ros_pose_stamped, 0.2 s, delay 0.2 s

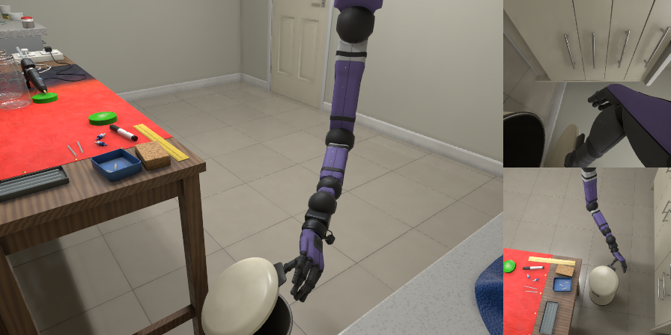R 495 309 506, 76 -11 -64, 32 92 22, 93, tips 15 -9 122, 21 103 119, 4 105 123, -13 105 119, -28 102 98. Camera 958 783 1187, -51 -72 -47, -81 58 0
pose: {position: {x: 0.4948, y: 0.3090, z: 0.5061}, orientation: {x: 0.194, y: 0.885, z: 0.032, w: 0.422}}
gripper: {position: 0.0931}
thumb: {thumb_x: 0.0148, thumb_y: -0.0095, thumb_z: 0.1218}
index: {index_x: 0.0213, index_y: 0.1034, index_z: 0.1191}
middle: {middle_x: 0.0040, middle_y: 0.1051, middle_z: 0.1229}
ring: {ring_x: -0.0125, ring_y: 0.1054, ring_z: 0.1195}
little: {little_x: -0.0284, little_y: 0.1015, little_z: 0.0984}

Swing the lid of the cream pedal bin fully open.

pose: {position: {x: 0.5524, y: 0.2762, z: 0.5746}, orientation: {x: 0.219, y: 0.879, z: 0.042, w: 0.422}}
thumb: {thumb_x: 0.0124, thumb_y: -0.0100, thumb_z: 0.1214}
